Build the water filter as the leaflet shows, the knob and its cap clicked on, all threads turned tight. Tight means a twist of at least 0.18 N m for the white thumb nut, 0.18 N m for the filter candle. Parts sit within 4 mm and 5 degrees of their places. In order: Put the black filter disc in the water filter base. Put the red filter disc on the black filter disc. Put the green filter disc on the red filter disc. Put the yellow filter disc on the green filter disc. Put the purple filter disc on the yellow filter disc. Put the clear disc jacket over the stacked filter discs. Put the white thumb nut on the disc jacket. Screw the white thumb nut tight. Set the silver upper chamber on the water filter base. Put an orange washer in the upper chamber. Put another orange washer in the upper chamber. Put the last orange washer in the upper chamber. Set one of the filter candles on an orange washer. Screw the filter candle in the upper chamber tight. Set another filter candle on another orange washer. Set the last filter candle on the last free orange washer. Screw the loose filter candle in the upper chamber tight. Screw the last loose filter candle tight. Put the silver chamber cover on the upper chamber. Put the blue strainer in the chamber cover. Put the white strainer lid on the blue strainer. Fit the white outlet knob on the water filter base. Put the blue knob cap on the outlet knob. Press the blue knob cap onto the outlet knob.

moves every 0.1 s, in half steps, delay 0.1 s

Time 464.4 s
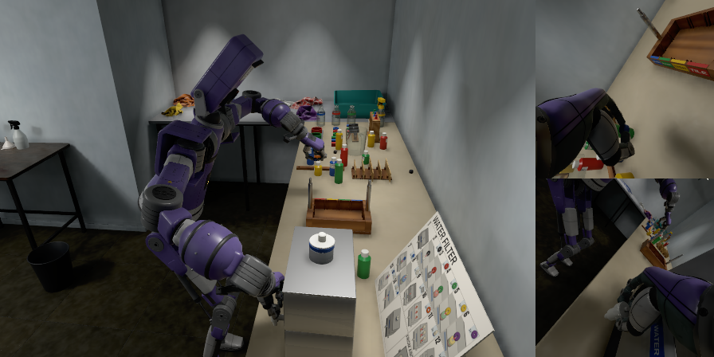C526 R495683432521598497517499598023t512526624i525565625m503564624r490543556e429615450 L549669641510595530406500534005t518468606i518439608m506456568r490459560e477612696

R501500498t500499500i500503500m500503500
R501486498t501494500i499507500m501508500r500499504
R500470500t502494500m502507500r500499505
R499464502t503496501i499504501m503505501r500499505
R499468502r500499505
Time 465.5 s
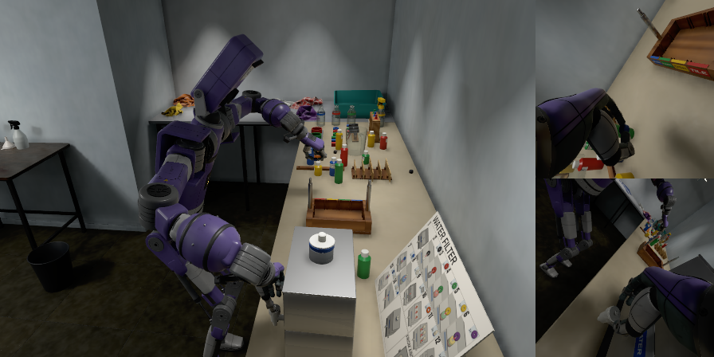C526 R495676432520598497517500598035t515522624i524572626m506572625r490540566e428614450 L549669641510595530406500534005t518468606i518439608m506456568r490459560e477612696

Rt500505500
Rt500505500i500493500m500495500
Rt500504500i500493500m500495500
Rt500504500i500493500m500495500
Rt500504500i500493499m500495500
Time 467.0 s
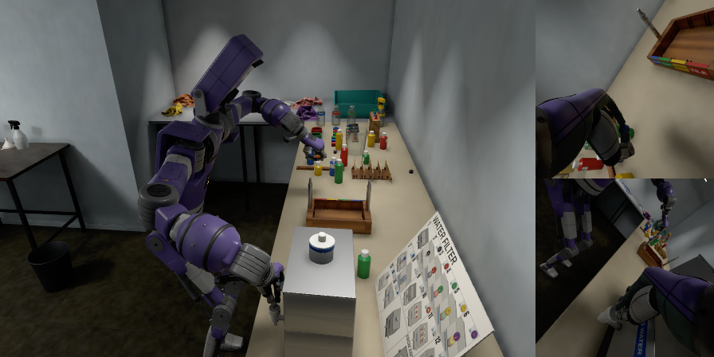C526 R495676432521598497517500598000t515541625i524550626m506551625r490540566e428614450 L549669641510595530406500534005t518468606i518439608m506456568r490459560e477612696

R500512500t505535481i495483491m498483490
R500512500t503525487i496487494m499488493r500500497
R500514500t502514494i498492497m500494497r500500497
R500516500t500504497i498494498m500498499r500500497
R502518504t499497500i498499500m500502501r500500497
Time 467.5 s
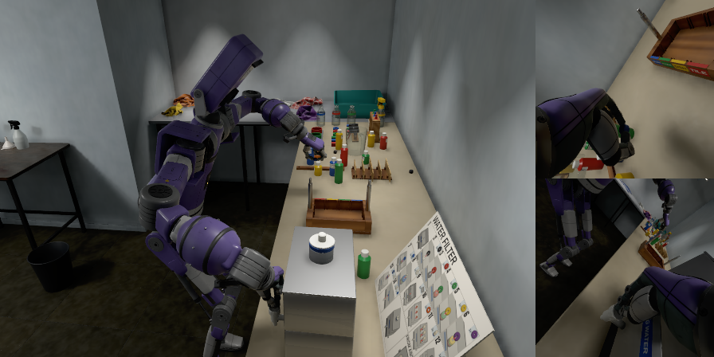C526 R495678432521598497518500598000t515546622i525549625m504548624r490540561e428614450 L549669641510595530406500534005t518468606i518439608m506456568r490459560e477612696

R503520502t500502499i498496499m501500500r500500497
R503522500t501505499i499496499m500498499r500501499
Rt501507498i498496498r500501501
Rt501508498i498495498m500496498
Rt502509498i497494498r500500502
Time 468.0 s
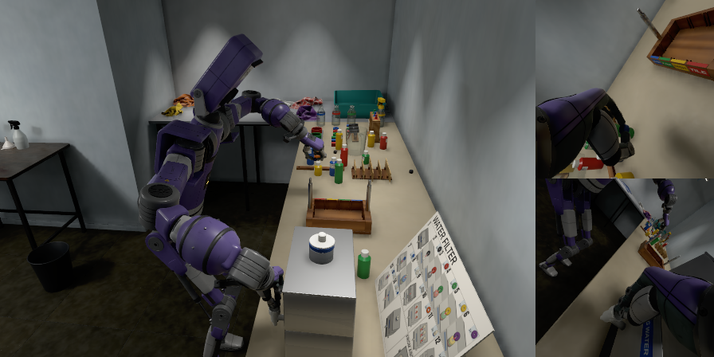C526 R495678432521598497518500598000t514545622i524548625m505549624r490541560e428614450 L548669642510595529406500534005t518468606i518439608m506456568r490459560e477612696

Rt502510497i497493498m500495498
R503524500t502511496i497492497m500495497
R503526502t502511496m500494497
R504528501t502512495i497491496m500493496
Rt502513494i496491496
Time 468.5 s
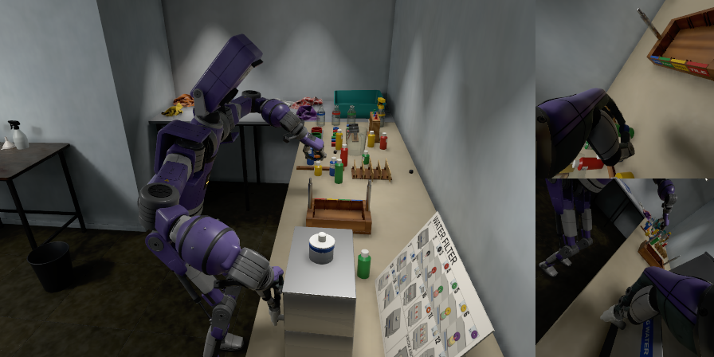C526 R495679432521598496518500598000t515546623i524548625m505549624r490541561e428614450 L548669642510595529406500534005t518468606i518439608m506456568r490459560e477612696

Rt502515494i496490496m500493496
Rt503516493m500492496
R504524501i497489495 L505498493500502500500
R503512502t503518492m499491495r500500499 L513492482500514500500
R503496502 L522484464500530500500
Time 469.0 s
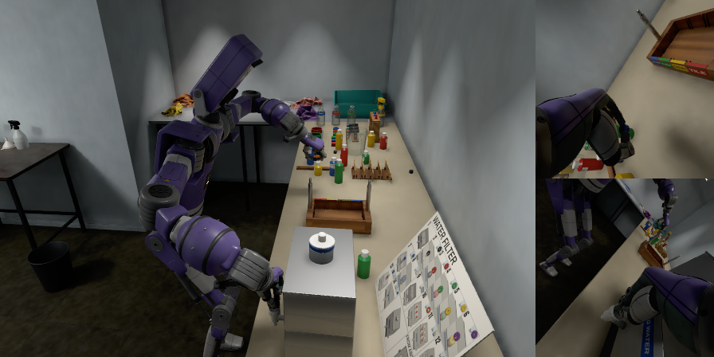C526 R495679432521598496518500598000t515546622i525547625m505548624r490541561e428614450 L549668640512595529407500538005t518468606i518439608m506456568r490459560e478612696

R503464502t503520491i495490495m500491494 L528474449500544500500
R505426503t503520490i495490495 L532470444497550500500
R500392503t503515492i496493496m502494496 L532470444497552500500
R500376500t504517491i496491495m502493496 L529474447500548500500i501504498r500500501
R501370498t503516491 L525478457500538500500m500500499r500499500
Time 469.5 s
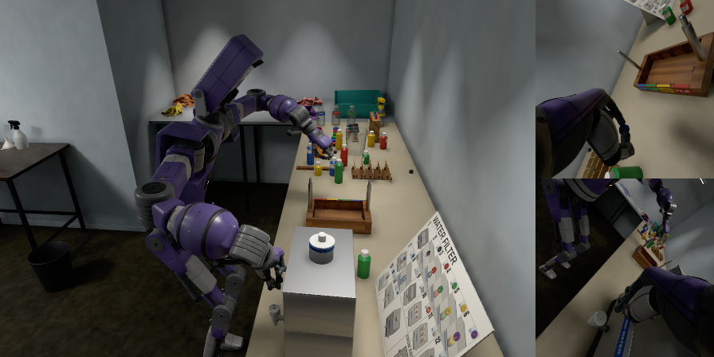C526 R496657433521598497517500599000t515553620i524546624m504545622r490541560e426611450 L558661626522595521432500574005t518468606i518439608m506456568r490459560e486609692

R503368502i496491495m501493495 L520484468498528499500t500498499r500499499
R507378517502508501500t503513493i496492496m501494496r500501498 L510492482498516499500i501504498m500499498r500499498
R516398536502518504500t501505498i497496499m501497499r500501497 Lm500499498
R526436557504540505500t498496501i498500501m500501502 Lt499500500i500503499
R537474577508560506500t497491503i499501501m500504503r499501497 Lm500500501r500501501
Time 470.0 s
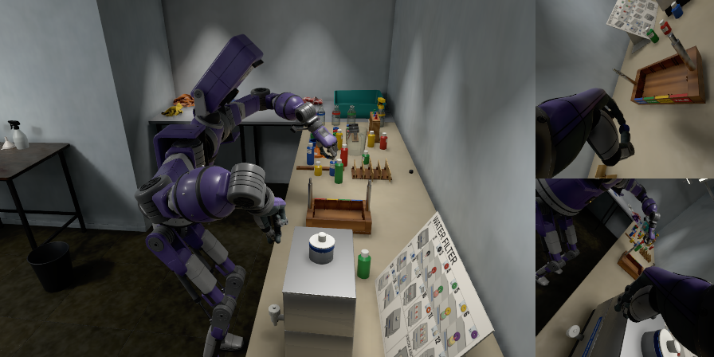C526 R499629440518598494532499595000t517553620i525549625m505545622r490542557e428609450 L561659621525595517443500582005t518468606i519440608m506455565r490458558e489608691

R540496589511568505500t497491502r499501499 Lm500501502
R542504593511568505500i500501500r500500502 Lt500499499r500501502
R544506597511570505500t497493501i501501500r500499503
R546506598508570506500t497493501m500505503r500499503
R547508601508570506500t496493501r500499502
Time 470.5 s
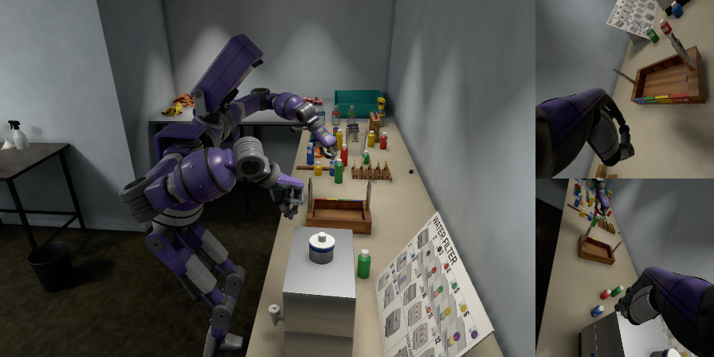C526 R510629464507600493583498556000t516550619i525548625m505544622r490542559e420608451 L560659621525595517443500582005t517469607i518440608m506456567r490459560e489608691

R546508598511570505500t496493501i502503501m499505503
R544506594511568505500
R541506587509564504500t495493501i502504501m499506504e576492497 Le502500501
R534504573508552503500i502504501e573486500
R525502552506538502500t495493501e559488502
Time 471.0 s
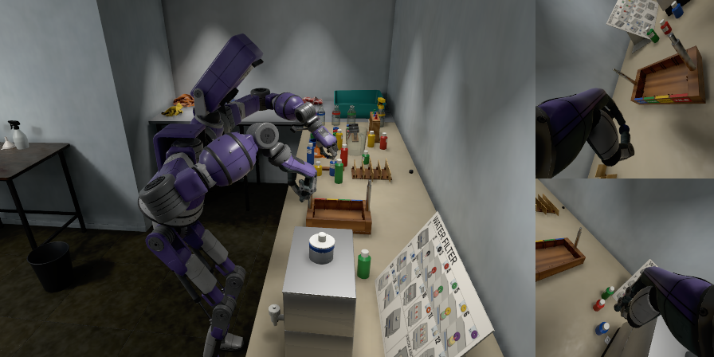C526 R521630488500600498600500501000t515549618i526547625m504544622r490541560e436607450 L561659621525595517443500582005t517469607i518440608m506456567r490459560e489608691

R512504528503522502500t495493501i503505501
Rt494493501m499507504
L500498500
hold
Ri503506502
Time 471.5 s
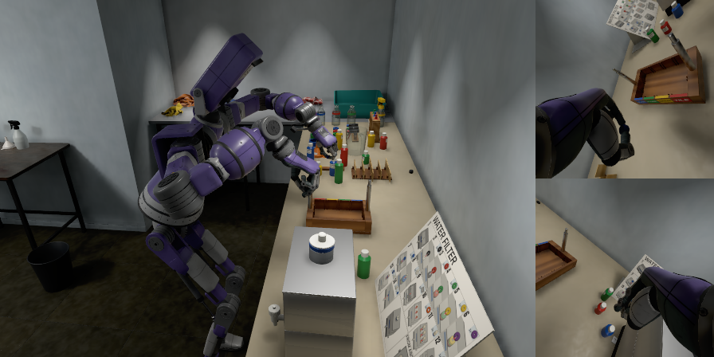C526 R522630492499600500600501492000t515548617i526547625m504543622r490541560e441607451 L561659621525595517443500582005t517469607i518440608m506456567r490459560e489608691

B499498494
B498495484
Rm499507504 B496492472
Ri499499500 B494489461
Ri498498500 B491486450
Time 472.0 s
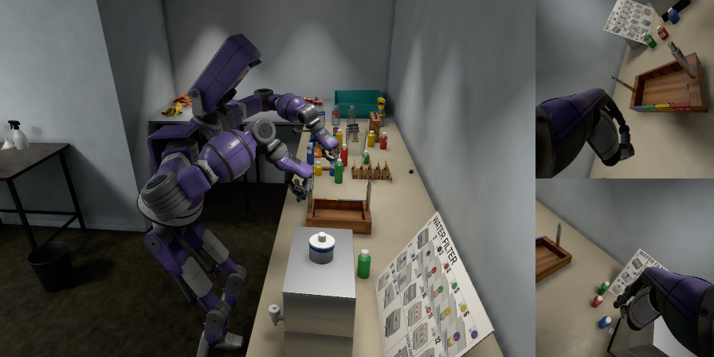C526 R513630482499600500599501484000t515546618i529553626m504547625r490541560e429607447 L562659608526595515449500586005t517469607i518440608m506456567r490459560e495608683

Ri497498499 B490484442
B489482434
Ri499500500m500503501 B488480428
Ri500501500 B487479424
B486478421
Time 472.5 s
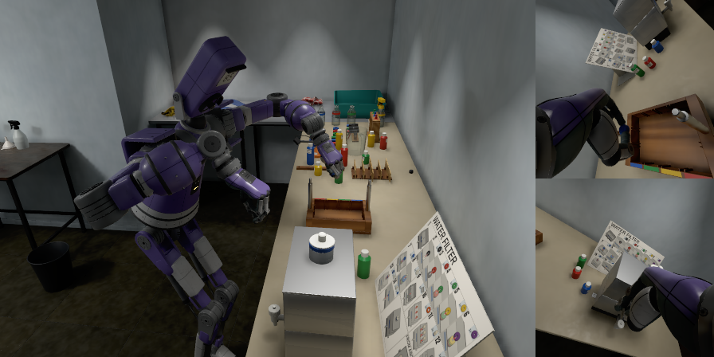C526 R478630455499600500592501460000t514545618i525549625m504548625r490541560e388607442 L556659565529595508472500596005t517469607i518440608m506456567r490459560e511608654

Rm500502501 B487478421
B487478422
B487480427
B488481429
B489483435
